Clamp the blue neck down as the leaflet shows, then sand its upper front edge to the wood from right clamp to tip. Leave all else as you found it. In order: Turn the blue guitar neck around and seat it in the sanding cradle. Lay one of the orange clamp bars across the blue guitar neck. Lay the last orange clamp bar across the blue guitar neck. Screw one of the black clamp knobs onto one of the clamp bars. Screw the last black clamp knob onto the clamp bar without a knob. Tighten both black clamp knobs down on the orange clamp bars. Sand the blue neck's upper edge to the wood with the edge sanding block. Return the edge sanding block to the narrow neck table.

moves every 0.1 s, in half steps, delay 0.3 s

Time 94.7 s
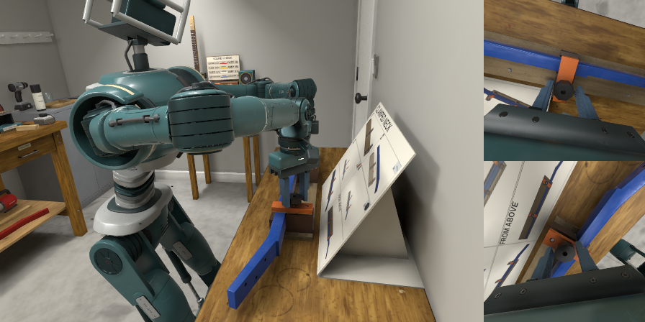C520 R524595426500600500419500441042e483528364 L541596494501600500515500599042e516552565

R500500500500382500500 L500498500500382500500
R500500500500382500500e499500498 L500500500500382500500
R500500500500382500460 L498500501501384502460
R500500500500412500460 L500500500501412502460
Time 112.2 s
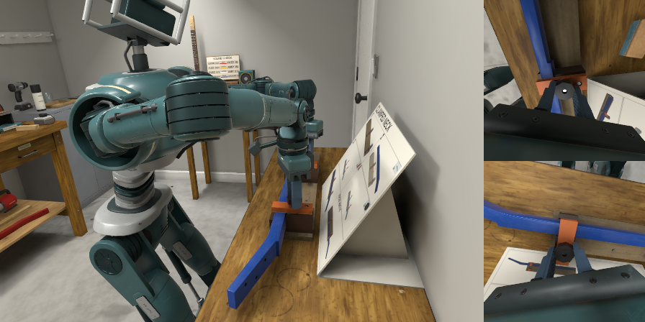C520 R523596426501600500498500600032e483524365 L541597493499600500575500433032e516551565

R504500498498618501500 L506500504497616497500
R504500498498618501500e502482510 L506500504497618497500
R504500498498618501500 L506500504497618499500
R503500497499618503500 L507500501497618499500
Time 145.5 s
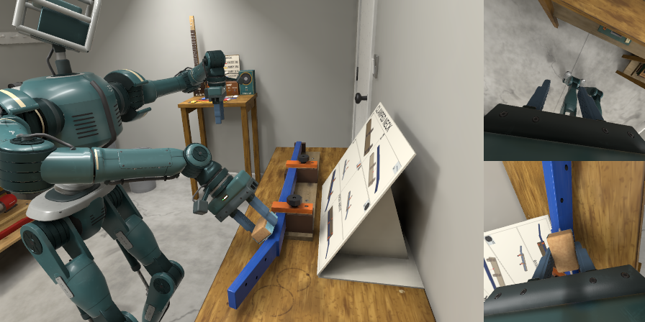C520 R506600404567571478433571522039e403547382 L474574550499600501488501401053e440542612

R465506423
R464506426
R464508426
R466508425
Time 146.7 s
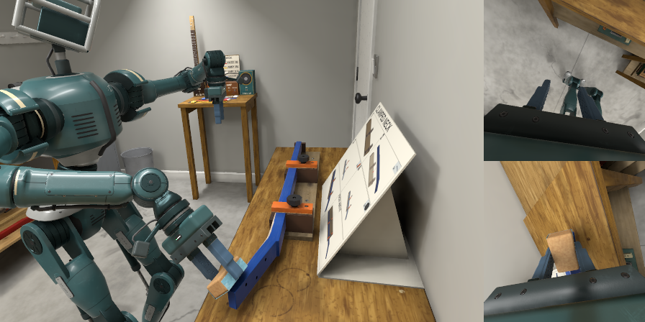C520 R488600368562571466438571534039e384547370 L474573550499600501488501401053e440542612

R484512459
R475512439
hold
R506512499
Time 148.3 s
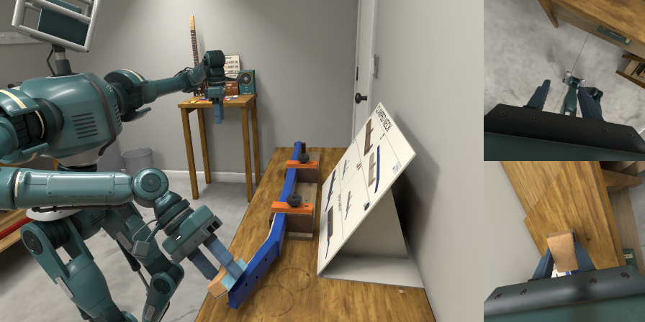C520 R488600367562571466438571534039e382548370 L474573550499600501488501401053e440542612

R542512564
R541512562
R540512563500496500500
R538512564500488500500
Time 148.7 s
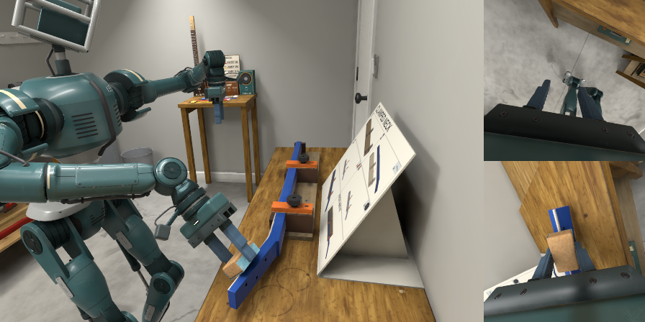C520 R495600380562571466438571534039e391549374 L474574550499600501488501401053e440542612

R536512565501480502500
R535514568503472501500
R534514566503472501500
R533516568503474501500
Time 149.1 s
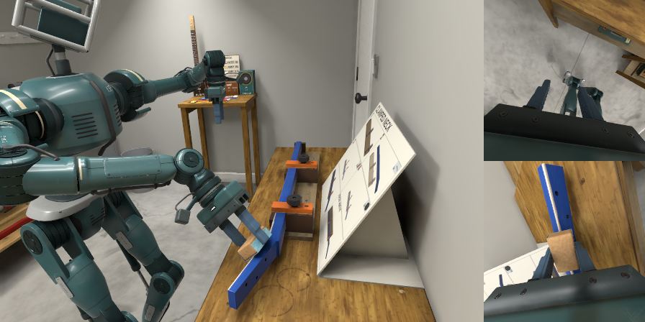C520 R501600392563570467437571532039e400550380 L474574550499600501488501401053e440542612

R533516573502480499500
R532518576500488500500
R522518543
R508518494
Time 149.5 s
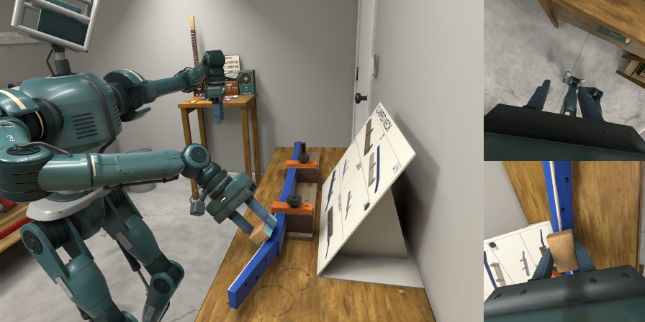C520 R506600404567571479432571521039e404550383 L474573550499600501488501401053e440542612

R494516448501506502500
R481514419501516502500
R472510409501526502500
R472506414496536502500
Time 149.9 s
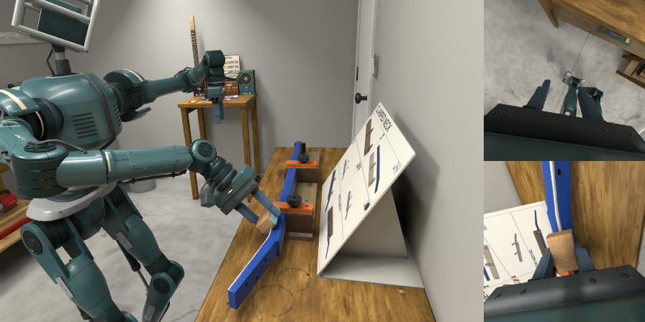C520 R509600414569570482432571517039e407551386 L474574550499600501488501401053e440542612

R471506421499532503500
R466504421500520500500
R464506420500510500500
R464506422
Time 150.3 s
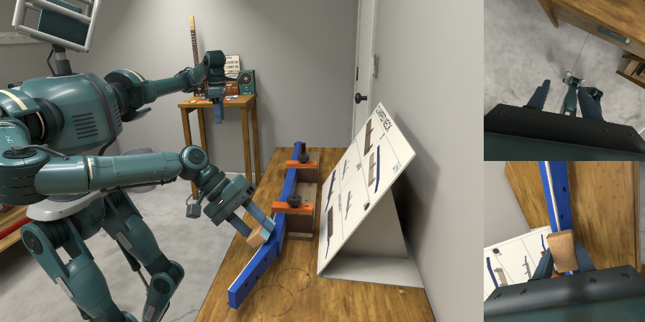C520 R504600399565571473435571528039e401551381 L475574550499600501488501401053e440542612

R463508424
R463508422
R464510420
R464510420
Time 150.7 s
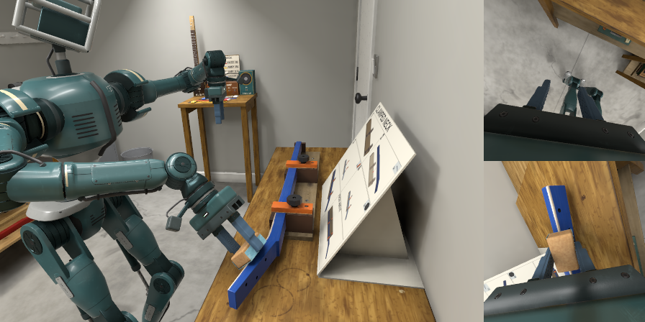C520 R496600382562571466438571534039e390551374 L474574550499600501488501401053e440542612

R471510436
R485510463
hold
hold
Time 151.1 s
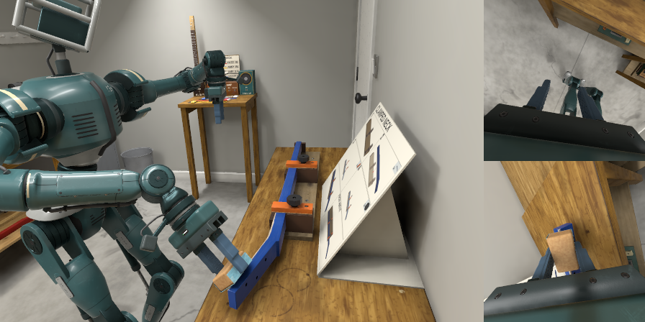C520 R489600369562570466438571534039e383550370 L474574550499600501488501401053e440542612

hold
R509510505
R521510528
R535510552
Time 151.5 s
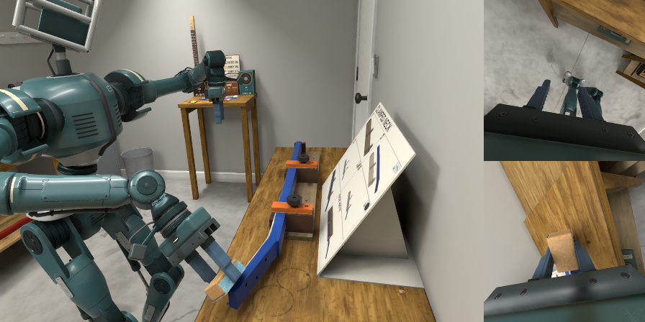C520 R487600365563570467438571534039e380550369 L474574550499600501488501401053e440542612

R542510564
R542510564
R541512562
R541512562
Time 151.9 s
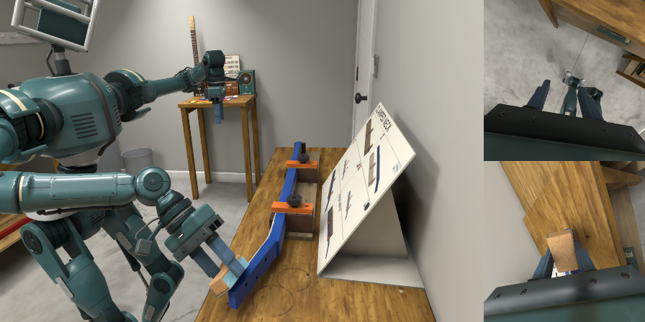C520 R489600370562570466438571534039e383551370 L474573550499600501488501401053e440542612

R543512566
R540512565501496502500
R539512566501488502500
R537512567500480500500
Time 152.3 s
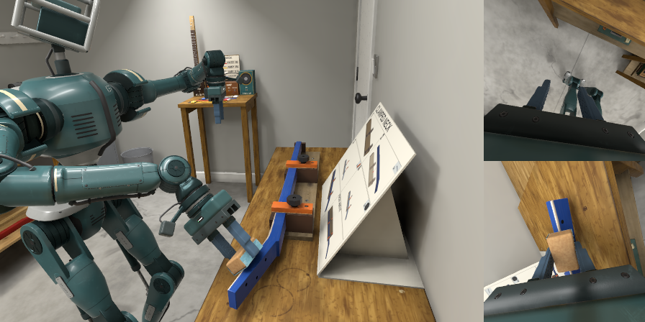C520 R496600383562570466438571534039e393552375 L474573550499600501488501401053e440542612

R538512569502472499500
R535514568503472501500
R533516568501474502500
R533516573500480500500
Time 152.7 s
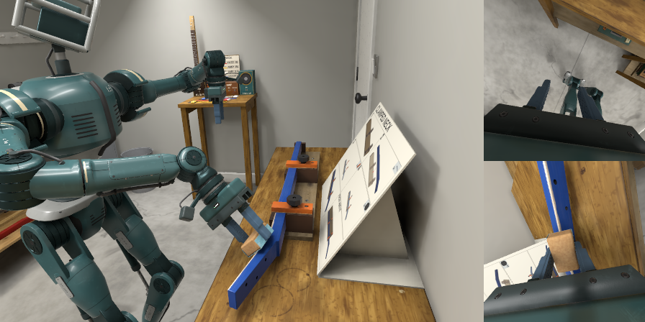C520 R503600396564571470436571530039e400553380 L474574550499600501488501401053e440542612

R533518577
R522518543501498502500
R507520492
R494518448501504502500
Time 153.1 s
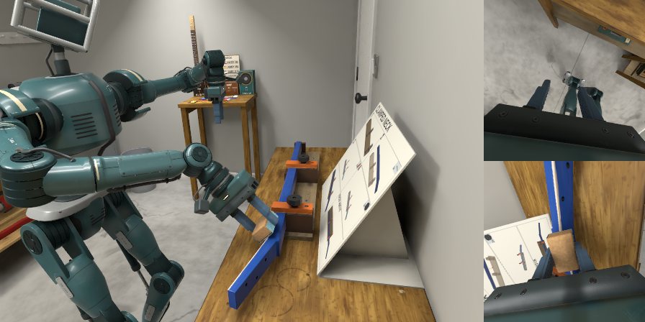C520 R508600408569570482432571519039e404553384 L474573550499600501488501401053e440542612

R481514419501516502500
R473510411501526502500
R472508414496534502500
R470506419498530501500
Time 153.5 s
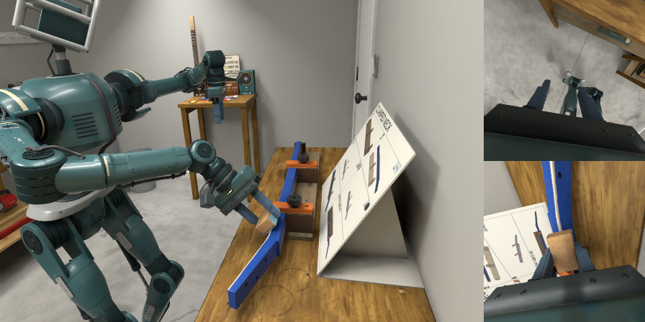C520 R508600409569571482432571519039e403554383 L474574550499600501488501401053e440542612

R466506421498522501500
R462506416499512503500
R464506422
R464506422
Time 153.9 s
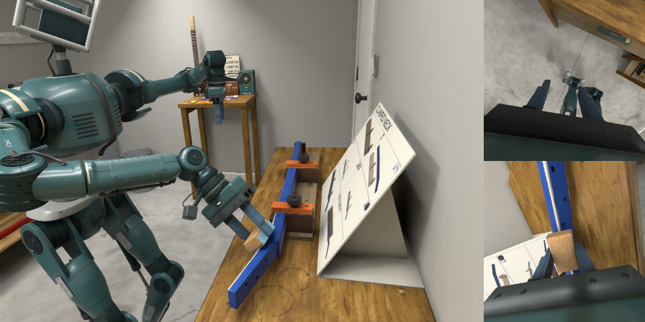C520 R503600396564571470437571531039e400554380 L475574550499600501488501401053e440542612

R463508422
R462510421
R464510422
hold
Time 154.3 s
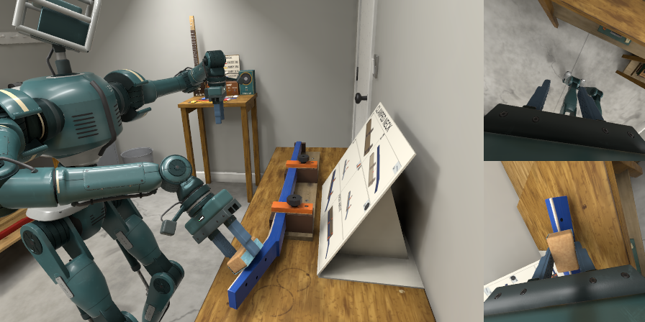C520 R494600378562571466438571534039e387553372 L475574550499600501488501401053e440542612

R506510499
R529510540
R541510561
R542512564
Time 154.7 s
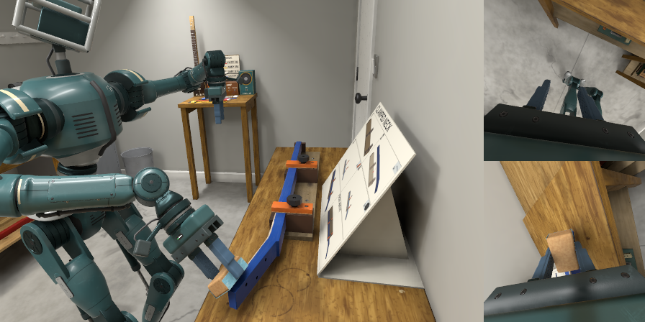C520 R488600367562571467438571534039e381552370 L474574550499600501488501401053e440542612

R540512563500500500500
R540512565
R542512564
R541512567500496500500
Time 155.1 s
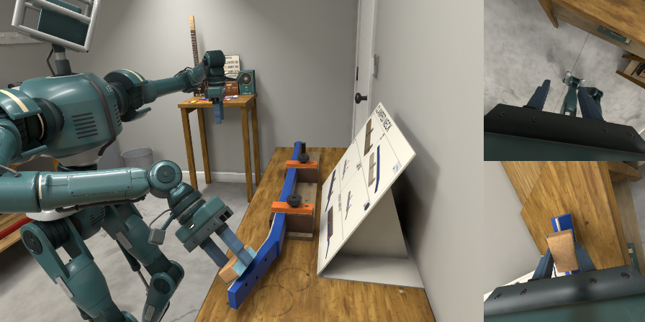C520 R493600377562571466438571534039e388553373 L474574550499600501488501401053e440542612

R538512564501488502500
R536512565501480502500
R537512567503472501500
R535516568502472499500
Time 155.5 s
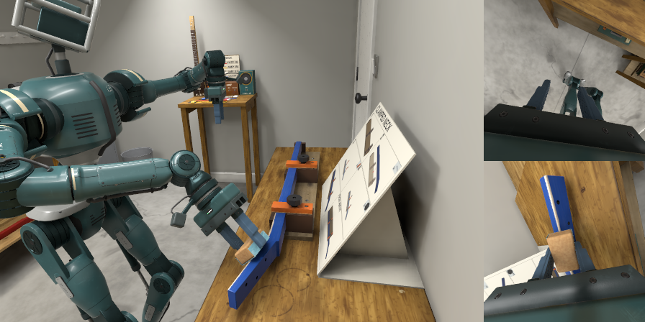C520 R500600389562570466438571534039e397555378 L474574550499600501488501401053e440542612

R533516568502474499500
R533518573503480501500
R533518577501488502500
R524520544
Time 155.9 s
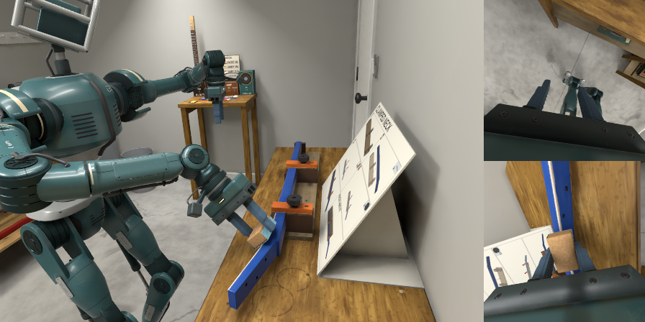C520 R506600403567570477433571522039e403555383 L474573550499600501488501401053e440542612

R508520494
R494518448501506502500
R481514419501516502500
R473512411501526502500
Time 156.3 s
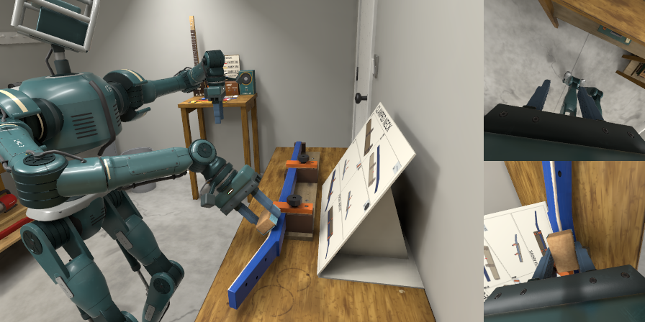C520 R509600414569571482432571518039e407556387 L474573550499600501488501401053e440542612

R470508415496534502500
R471506421498530501500
R468504420500520500500
R465504419500510500500
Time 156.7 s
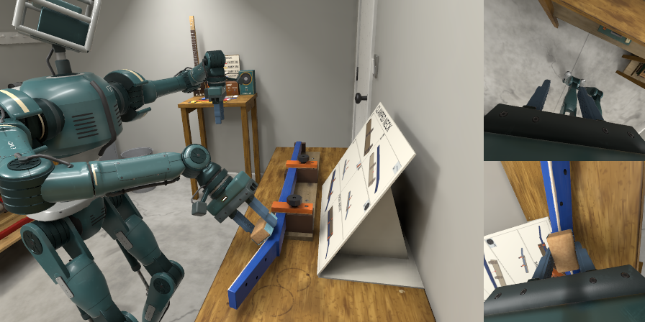C520 R505600403567571477434571524039e402556382 L474574550499600501488501401053e440542612

R464506422501504502500
R463508424
R463508422
R464508422
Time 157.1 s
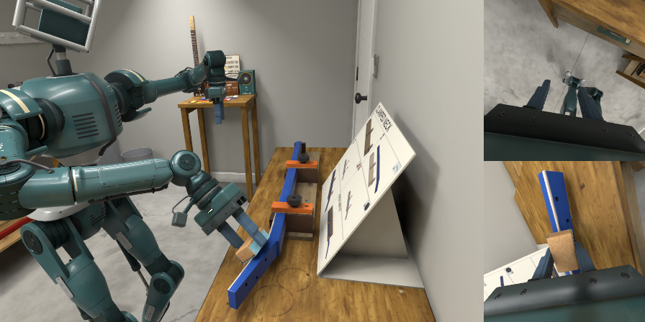C520 R498600387563571467438571533039e395555377 L475574550499600501488501401053e440542612

R463508418
R471510436
R485510463
hold
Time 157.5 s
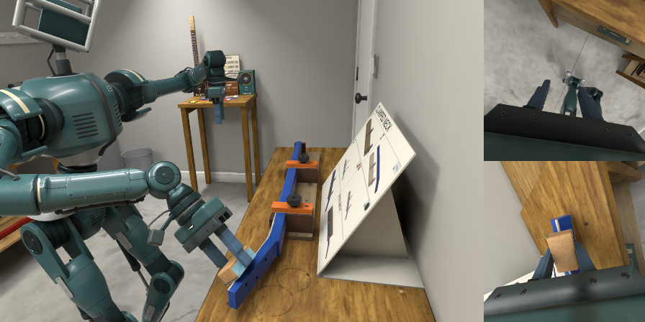C520 R491600373562571467438571534039e385554371 L474574550499600501488501401053e440542612

hold
hold
R509510505
R521510528
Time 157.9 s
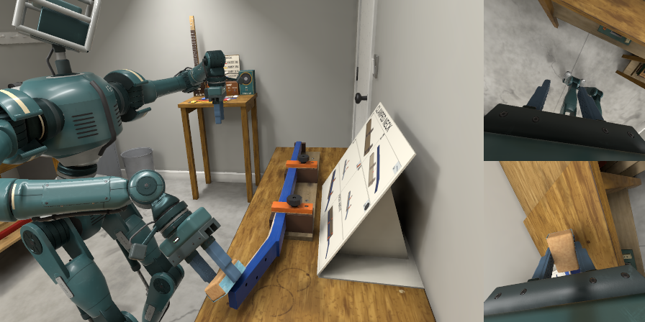C520 R487600365562571467438571534039e379554369 L474574550499600501488501401053e440542612

R535510552
R542510564
R542510564
R542510564
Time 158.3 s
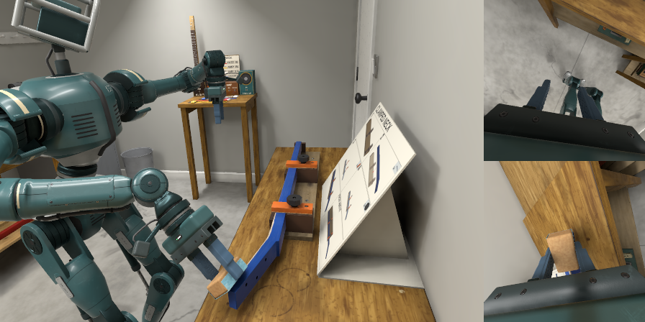C520 R488600368562571466438571534039e381554370 L474573550499600501488501401053e440542612

R542512564500500500500
R542512564
R540512565500496500500
R538512564501488502500
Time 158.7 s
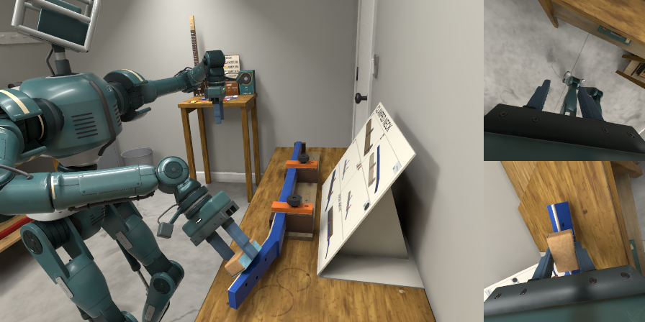C520 R496600381562571466438571534039e390556374 L474573550499600501488501401053e440542612

R536512565501480502500
R536514569502472499500
R535516568502472499500
R535516568501474502500
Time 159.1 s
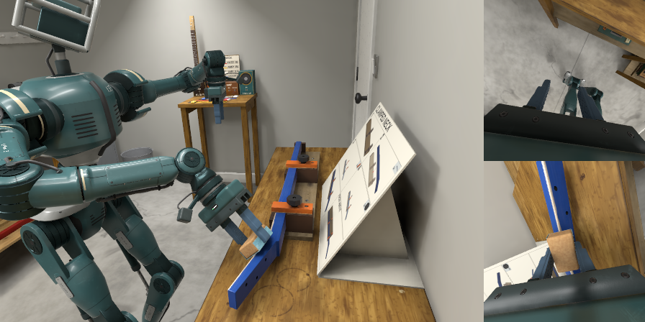C520 R502600394563571468436571531039e399557380 L474574550499600501488501401053e440542612

R534516575501480502500
R533518577
R522520545
R507520492
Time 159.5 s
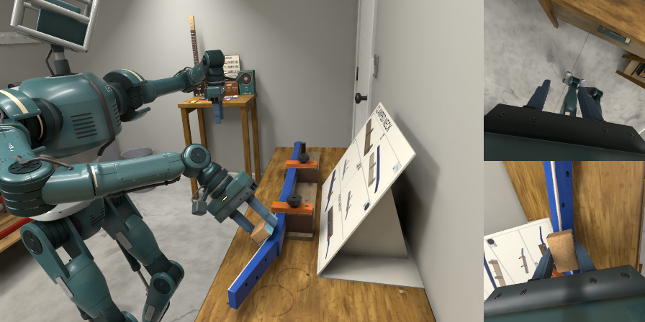C520 R507600406568571480432571520039e402557383 L474573550499600501488501401053e440542612

R494518448501506502500
R481514419501516502500
R473510411499526503500
R471508417496534502500
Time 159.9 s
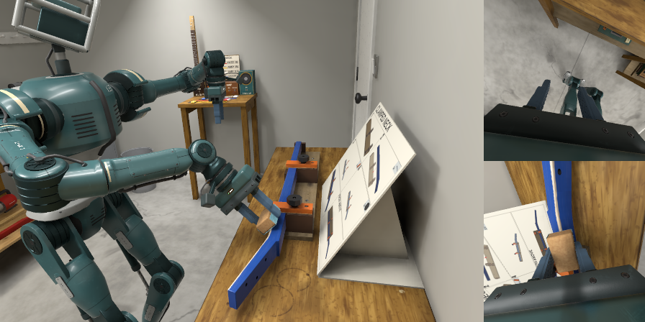C520 R509600413569570482432571518039e406558387 L474574550499600501488501401053e440542612

R471506421498530501500
R468506420498520501500
R464504420501510502500
R464506422
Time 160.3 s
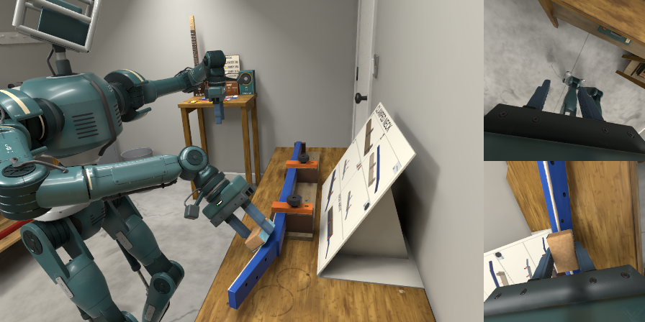C520 R502600395564571469437571531039e399558380 L475574550499600501488501401053e440542612

R465506423
R465508423
R463508422
R462510421
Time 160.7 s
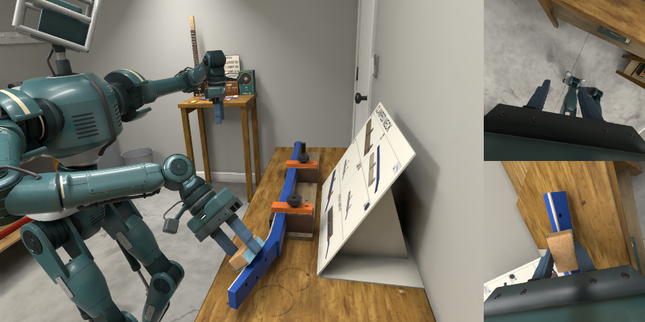C520 R495600382562571467438570534039e392557376 L475574550499600501488501401053e440542612

R480510450
R507510501
R530510541
R541510561
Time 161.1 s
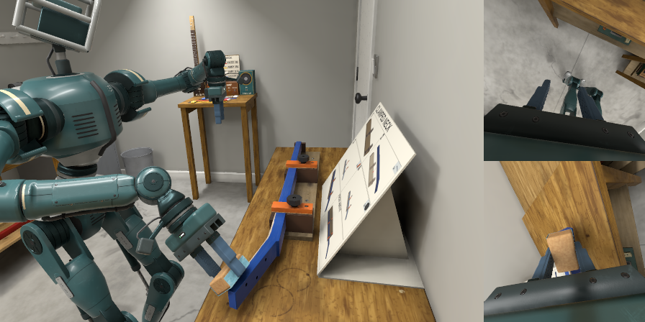C520 R488600367562571467438571534039e382556370 L474574550499600501488501401053e440542612

R542510564500500500500
R542510564
R542510564
R544512568
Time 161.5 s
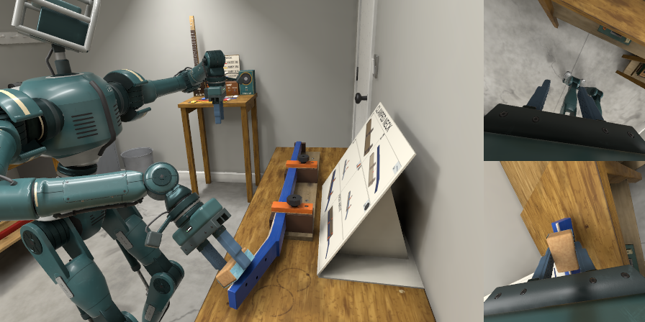C520 R493600377562571466438571534039e387557373 L474574550499600501488501401053e440542612

R540512565500496500500
R538512564501488502500
R538512564501480502500
R538512569502472499500
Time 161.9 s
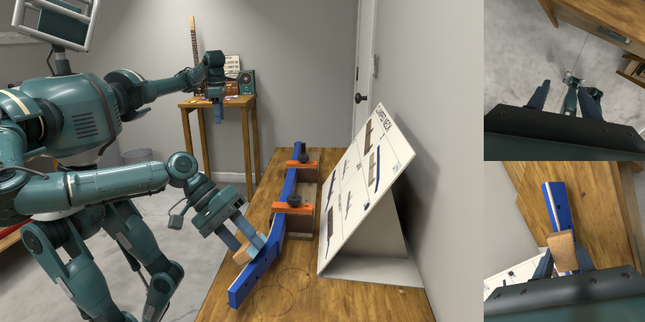C520 R500600389562571466438571534039e396558379 L474574550499600501488501401053e440542612

R536514569502472499500
R533516568501474502500
R534516575501478502500
R531518578
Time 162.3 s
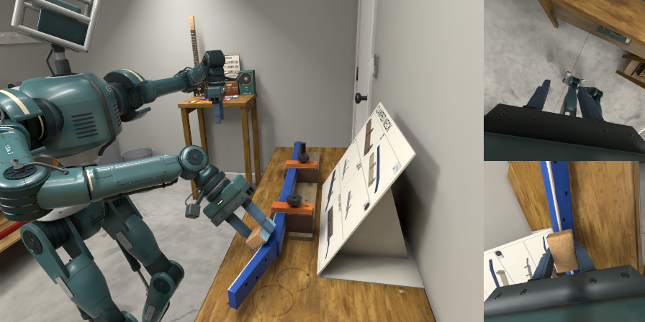C520 R505600400566570474434571525039e400559382 L474573550499600501488501401053e440542612

R522518543
R507520492
R494518448501506502500
R482514421501516502500
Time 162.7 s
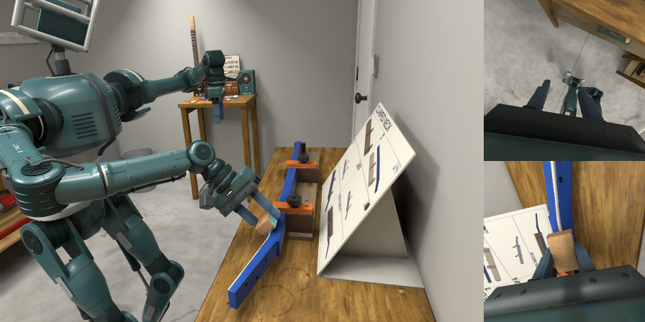C520 R509600414569571482432571518039e406559387 L474573550499600501488501401053e440542612

R473510411501526502500
R470508415496536502500
R471506421498530501500
R468506420500520500500
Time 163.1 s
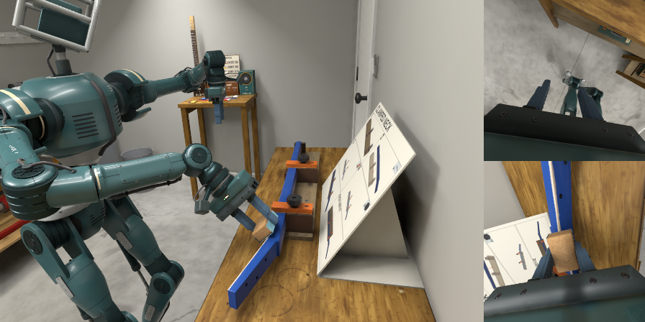C520 R505600403567571477434571524039e401559382 L474574550499600501488501401053e440542612

R465504419
R464506422501504502500
R463506424
R462508421
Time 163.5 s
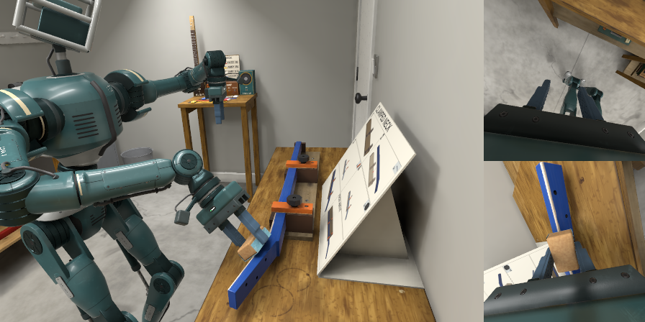C520 R499600389563571467438571533039e397559379 L475574550499600501488501401053e440542612

R464508422
R464508420
R472510438
R486510465
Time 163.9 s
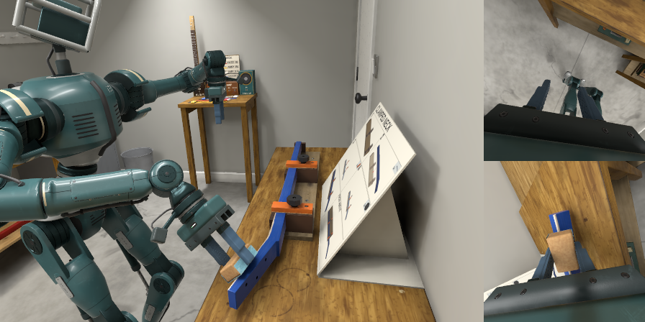C520 R492600374562571466438571534039e387558373 L475574550499600501488501401053e440542612

hold
hold
hold
R509508505
